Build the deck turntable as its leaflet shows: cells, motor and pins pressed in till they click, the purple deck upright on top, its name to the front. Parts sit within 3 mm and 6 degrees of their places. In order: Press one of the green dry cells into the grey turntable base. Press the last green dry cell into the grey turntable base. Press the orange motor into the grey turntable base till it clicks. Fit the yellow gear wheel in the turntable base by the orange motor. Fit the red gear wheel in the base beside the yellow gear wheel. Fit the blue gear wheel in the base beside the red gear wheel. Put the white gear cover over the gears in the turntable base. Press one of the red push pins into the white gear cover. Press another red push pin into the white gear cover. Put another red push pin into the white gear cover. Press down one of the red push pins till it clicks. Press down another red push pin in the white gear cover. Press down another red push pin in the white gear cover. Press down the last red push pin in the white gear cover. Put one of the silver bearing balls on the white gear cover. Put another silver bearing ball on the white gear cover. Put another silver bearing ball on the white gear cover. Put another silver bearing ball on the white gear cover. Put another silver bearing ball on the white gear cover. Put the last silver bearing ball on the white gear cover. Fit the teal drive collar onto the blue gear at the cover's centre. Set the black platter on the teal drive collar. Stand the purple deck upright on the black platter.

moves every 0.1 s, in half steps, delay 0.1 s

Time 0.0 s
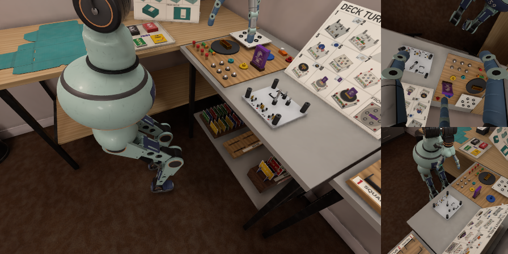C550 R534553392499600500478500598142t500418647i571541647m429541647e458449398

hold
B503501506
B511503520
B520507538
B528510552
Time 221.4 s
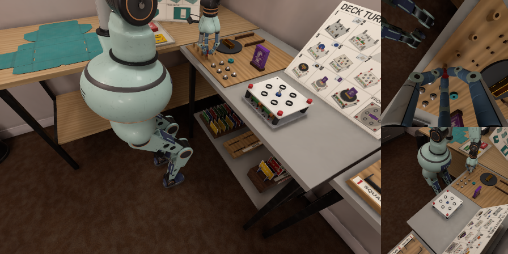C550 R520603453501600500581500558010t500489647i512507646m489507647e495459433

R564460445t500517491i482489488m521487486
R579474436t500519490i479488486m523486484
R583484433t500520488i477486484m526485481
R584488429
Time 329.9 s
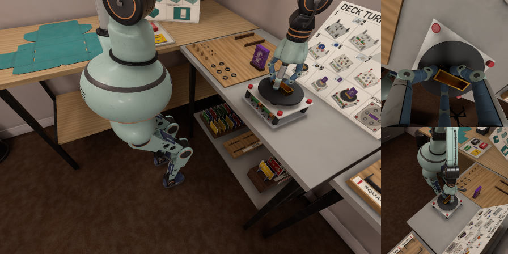C550 R575594380502600496545495411028t500477645i517510646m481511646e516469401

Rm529493484
hold
R500500500t500506497i475493486m521491489
Rt500502499i491497496m508498497
Rt500499500i501500500m499501500
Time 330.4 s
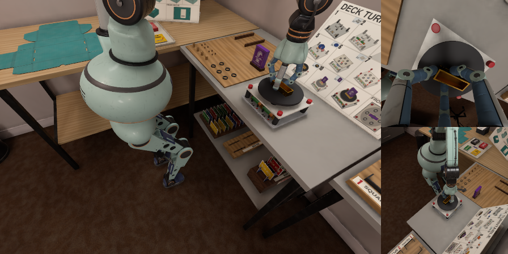C550 R575595380502600496545495411028t500476645i517511646m480511646e516469401

Rt500497500i503502500m498502500
Rt500495500i504502500m497503500
Rt500483501i518511499m485510500
Rt500486501i518510499m484509500
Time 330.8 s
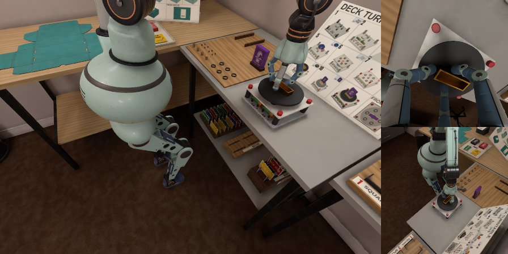C550 R575595380502600496545495411038t500471645i521513647m477513646e516469401

Rt500487501i513507500m489506500
Rt500492501i505502500
Rt500493501
R500498502
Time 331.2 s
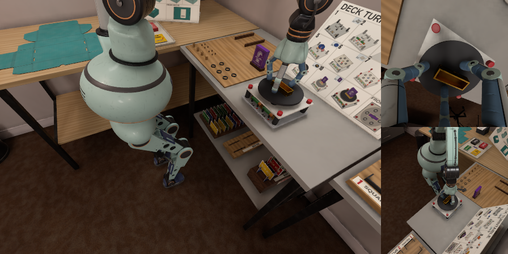C550 R575594380502600496545495411069t500458646i537521646m464521646e516469401

R500480502t500496501
R499460506t500500501
R500450533500500500500t500503500
R499452564501500502500
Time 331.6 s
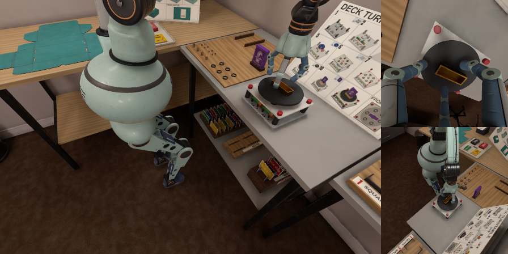C550 R575589381502600496544495411071t500454647i537521646m464521646e514467402

R502466589501502502500t500503499
R503482601502502500500
R500494605504500501500t500501500
R500500607
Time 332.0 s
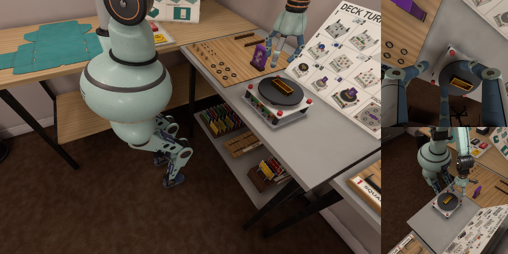C550 R575582401502600496544496410069t500458646i537521646m464521646e509463410

R502506607503502503500
R502510603
R502514605504500501500
R501516601504500501500
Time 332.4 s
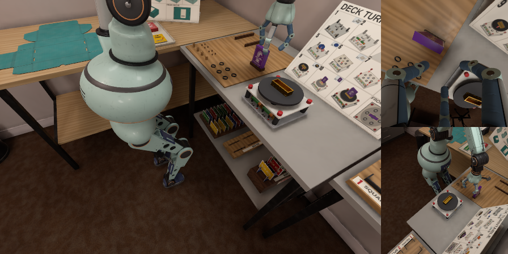C550 R576584424500600498543498410069t500458647i537521646m464521646e509464418

R501518576
R500518551
R500510527
R500504508
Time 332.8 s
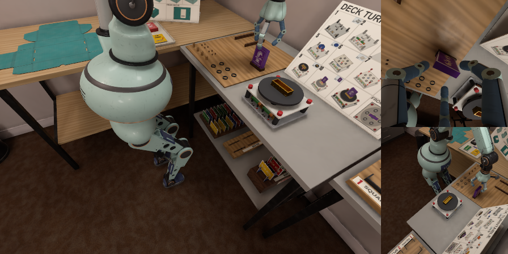C550 R576588439500600499543499410069t500458647i537521646m464521646e512467425

hold
hold
R500524500502500500500t500505500i496498500m504498500
R498546500
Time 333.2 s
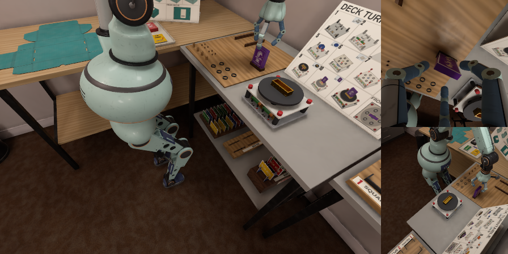C550 R576588440500600499543499410069t500458647i537521646m464521646e512468425

R500548500t500505500i496498500m504498500
R500538500t500505500i496498500m504497500
R500522500t500505500i496498500m504497500
Rt500505500i496498500m504498500
